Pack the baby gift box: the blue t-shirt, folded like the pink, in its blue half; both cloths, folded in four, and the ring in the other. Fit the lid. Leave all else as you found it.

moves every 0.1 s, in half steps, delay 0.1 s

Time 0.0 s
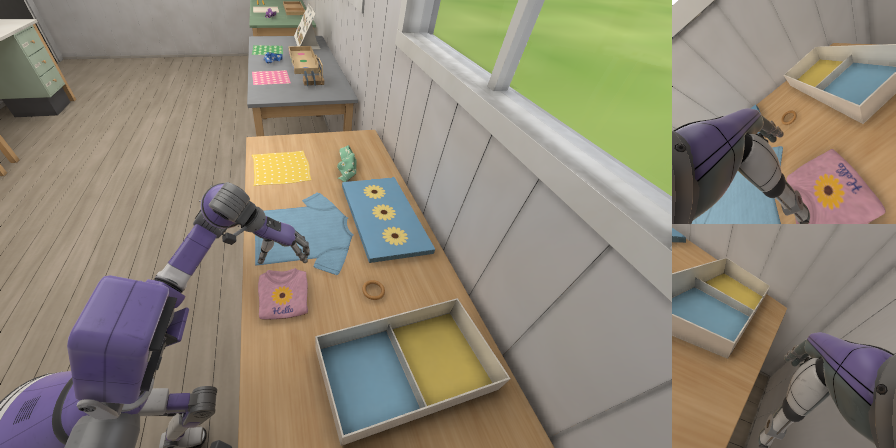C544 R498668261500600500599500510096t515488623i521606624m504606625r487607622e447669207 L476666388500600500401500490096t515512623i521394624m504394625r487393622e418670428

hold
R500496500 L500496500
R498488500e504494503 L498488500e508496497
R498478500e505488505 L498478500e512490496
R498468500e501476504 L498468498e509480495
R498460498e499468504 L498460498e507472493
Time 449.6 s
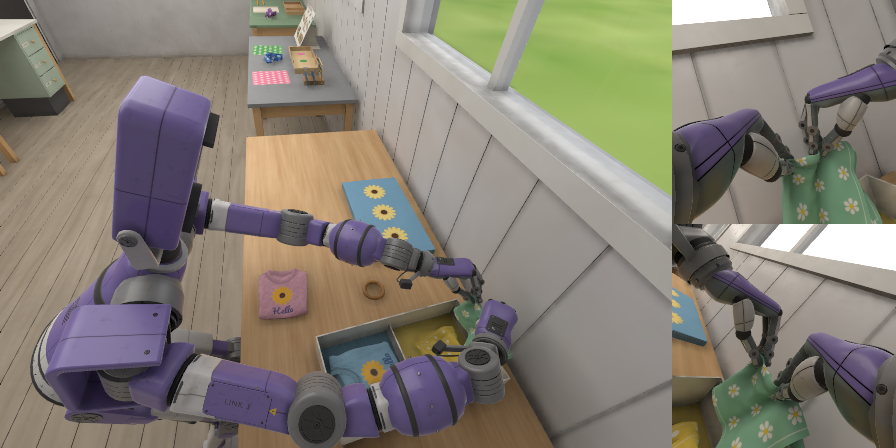C544 R602664345541581542542442570000t512539626i522550626m505552626r488547621e503648293 L597664359561571465423564495000t516461625i521448626m502453625r488453622e482656407

hold
R500502498 L500502502
R500504498 L500506502
R500508498 L498508502
R497510496 L496510503
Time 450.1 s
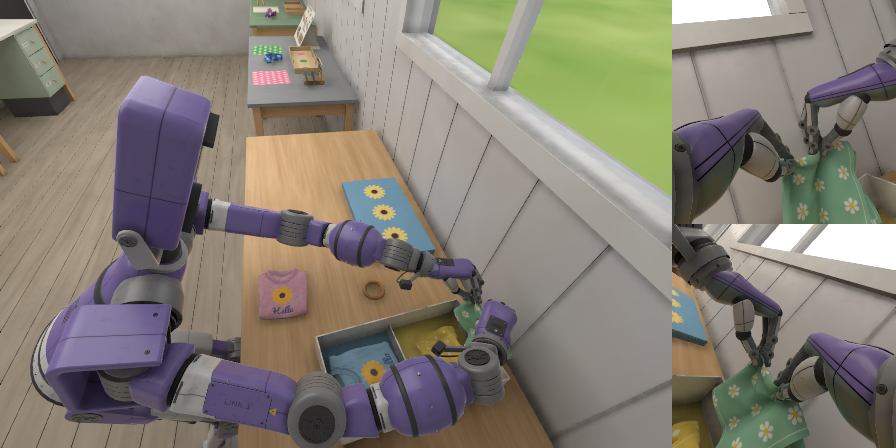C544 R602665345541581542541442570000t512539626i522550626m505552626r488547621e503649293 L597665359561571465423564495000t516461625i521448626m502453625r488453622e482656407

R496512497 L494514503498498502500
R493514495498500502500 L494516501499498504500
R491516495499500504500 L492514499501498506500e499502508
R489514495499500504500 L490512497501498506500e497502510
R487512494497500504500 L486512500501498506500
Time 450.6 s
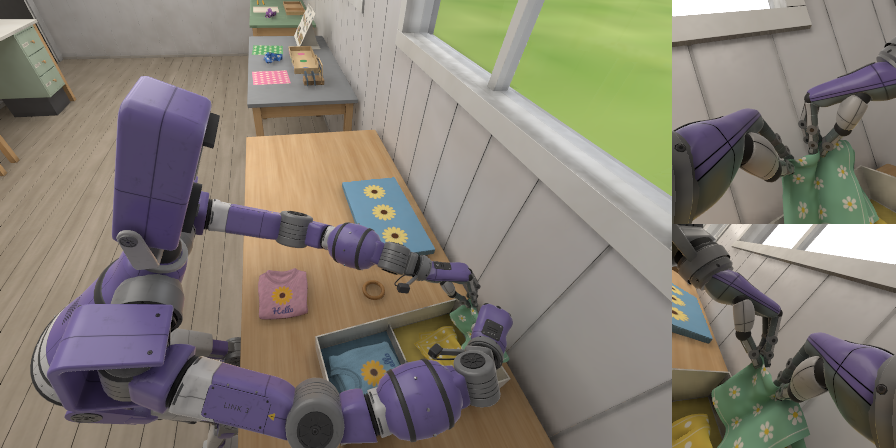C544 R600669345540582541543444571000t512539626i522550626m505552626r488547621e502651291 L596669359559573466421561494000t516461625i521448626m502453625r488453622e482658408

R483510492497500504500 L484512498501498506500
R479510493497500504500e489506465 L477510495501498508500
R472508489495502507500 L473508493499498510500
R466506488493500509500 L469506492499496510500
R464508487493500509500 L464506491500496512500
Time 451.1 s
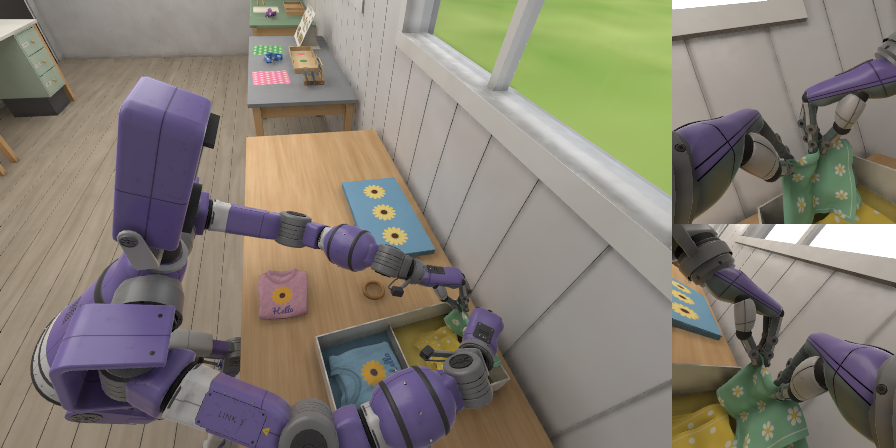C544 R594671343536585538546448572000t512539626i522550626m505552626r488547621e500653284 L590672357555577467417556493000t516461625i521448626m502453625r488453622e481660411

R464510487495500509500 L464508491502498512500
R464512487495500509500 L464510491502498514500
R464514489493500511500 L464512491500496514500
R462514487494500513500 L462514491500496514500
R462516487494502513500 L462516491500496516500
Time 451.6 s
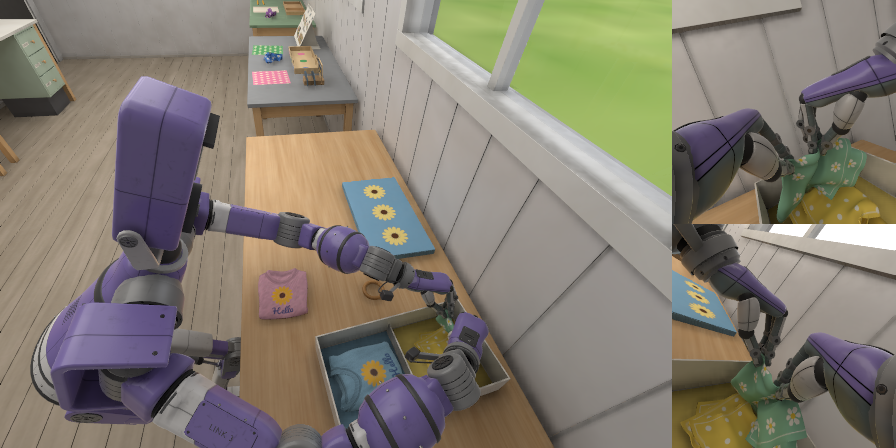C544 R585674340529590533550456575000t512539626i522550626m505552626r488547621e496654274 L580674354547582468412547491000t516460625i521448626m502453625r488453622e479664413

R464518489493502511500 L465516493500496516500
R470516490493500509500 L473514493502498512500e499500506
R477512491495500509500 L479514495501498510500e499498506
R483510494497500506500 L484510498501498508500
R487508496499500504500 L488506500501498506500
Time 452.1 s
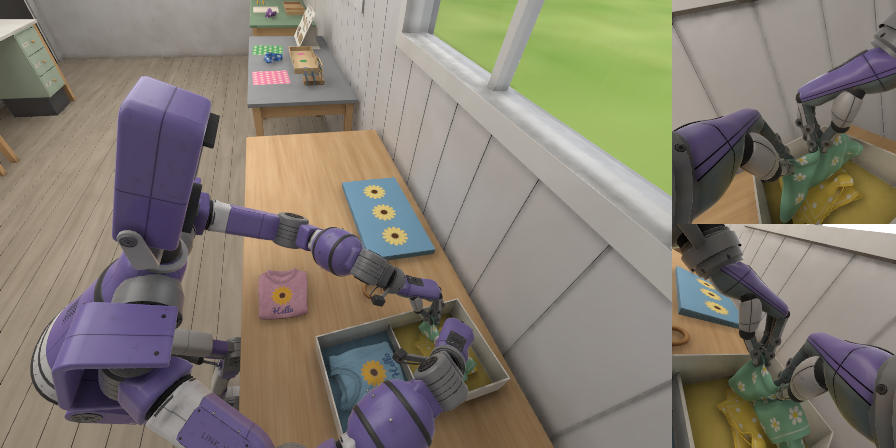C544 R577678338521593529554464576000t512539626i522550626m505552626r488547621e493654268 L573678351538587470408537489000t516460625i521448626m502453625r488453622e478665414

hold
L498502502
R500502498
hold
hold
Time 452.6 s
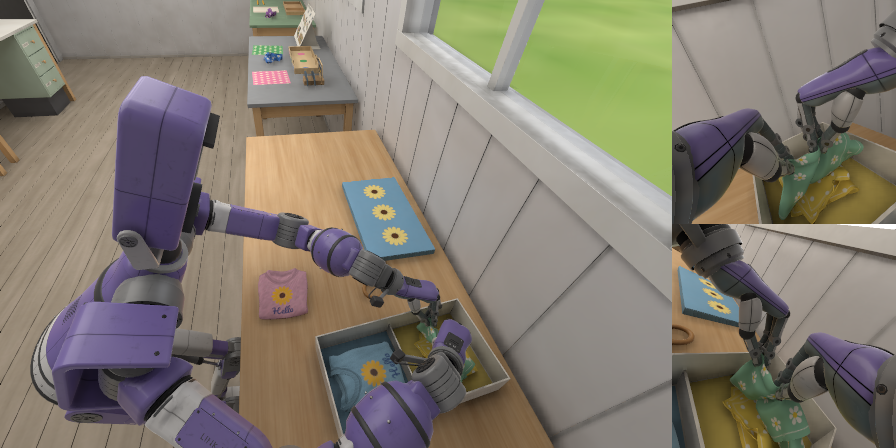C544 R576679337520594529555465576000t512539626i522550626m505552626r488547621e492655267 L571679351537588470407535489000t516460625i521448626m502453625r488453622e478665414

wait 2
R504494499500502500500 L509494505500500498500
R510490503502502498500 L517486508499502496500
R519484506504504497500 L528478512501506494500
R527480507505506495500 L538476515501508494500
R529478508505508495500 L544476514501510492500
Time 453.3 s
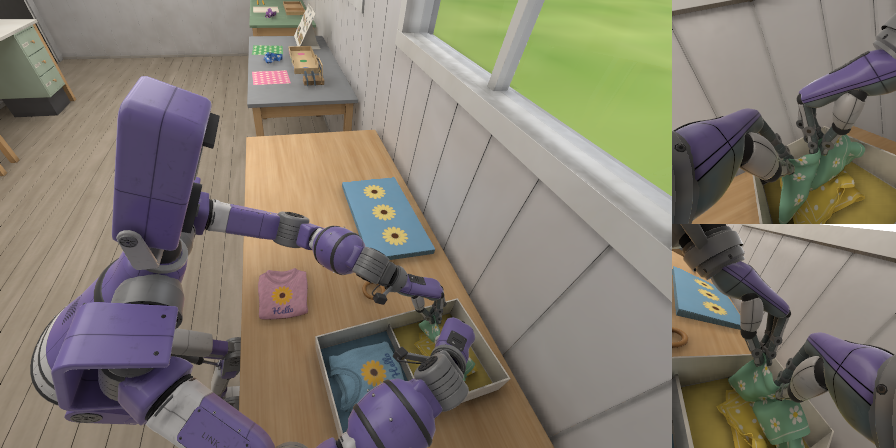C544 R578677338521593530556463574000t512539626i522550626m505552626r488547621e493654269 L575677352538587469408538491000t516460625i521448626m502453625r488453622e479664414

R529482508505510493500 L546478514501512490500
R527488507505510493500 L544486514501514490500
R523494507503512494500 L544494512499516490500
R521496505501514490500 L543502508497518490500
R517498506500514488500e499496496 L539504509497518490500
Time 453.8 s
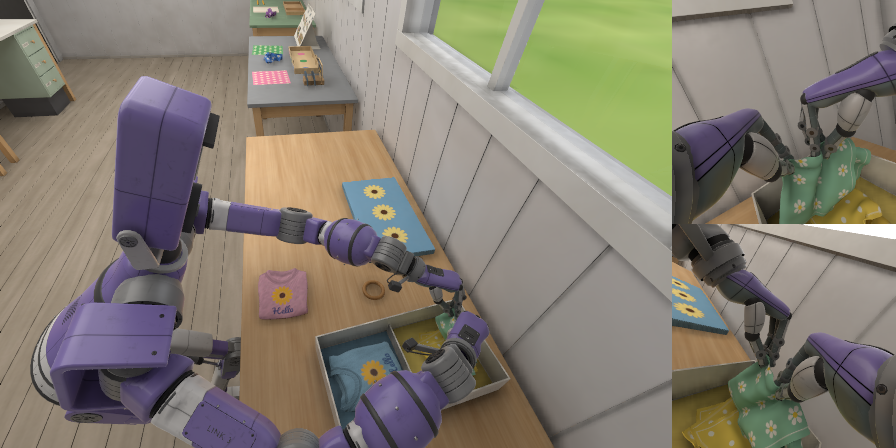C544 R586673341529590532560457567000t512539626i522550626m505552626r488547621e496654273 L586672354541584465410544503000t516460625i521448626m502453625r488453622e482657411

R511500505499512490500 L529504506495514493500
R504498501497510492500 L519506506495510495500e506480487
R500500502495506495500 L511512505496506497500e503486494
R498500500495504495500 L504516503494502501500e501496496
R496502501495504495500 L501520504492502503500e502502498
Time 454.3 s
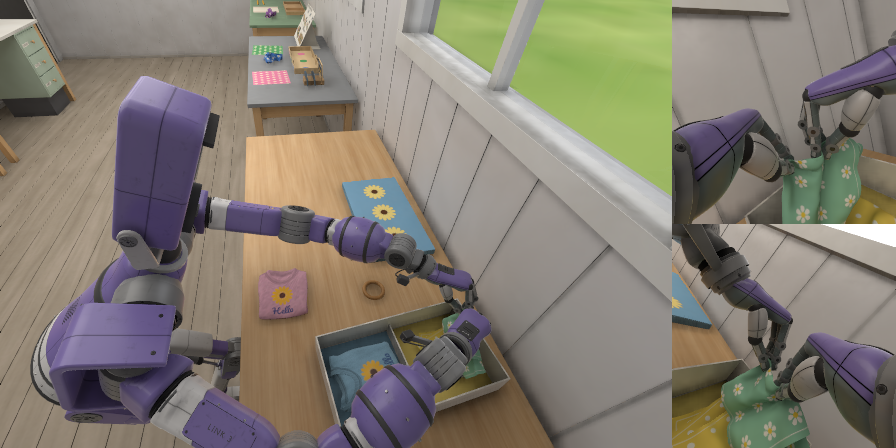C544 R590672341539588527563453562000t512540626i522550626m505552627r488547621e496653272 L593674355540580456414550512000t516460625i521448626m502453625r488453622e484651406

R494504499 L498522502495504505500e499504496
R494502501497502496500 L498520502497502504500e499502496
L498516502499500504500e500500498
hold
L499506504500500502500
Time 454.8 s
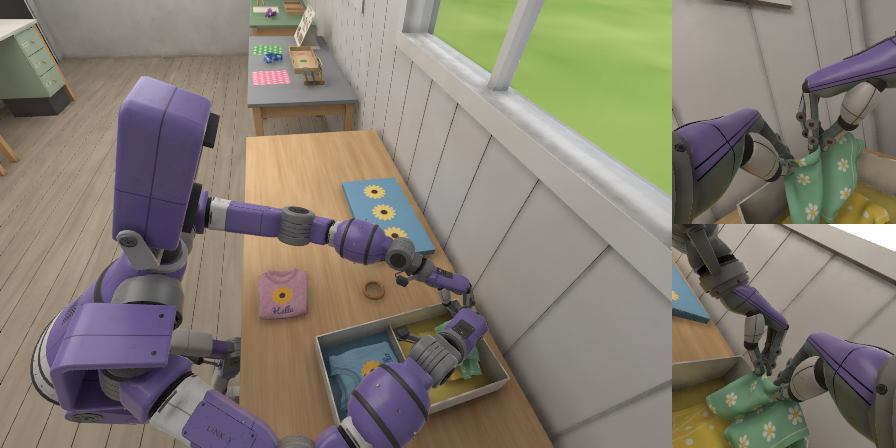C544 R589673341543587523563453562000t512540626i522550626m505552627r488547621e495653271 L592678354537579452413547511000t516460625i521448626m502453625r488453622e484652405

hold
L501504504
hold
hold
hold
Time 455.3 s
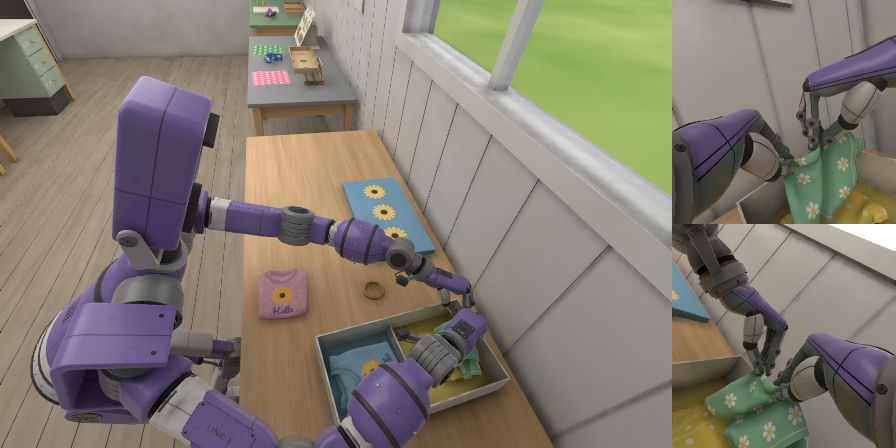C544 R589673341543587523563453562000t512540626i522550626m505552627r488547621e495653271 L592679354536580451412547511000t516460625i521448626m502453625r488453622e484652405

R496498499 L496504503
R492498497500498500500 L492506501500498500500
R489500495498496502500 L488508502500496502500
R485500496 L482508500503494504500
R481502494499496504500 L476512499503492506500
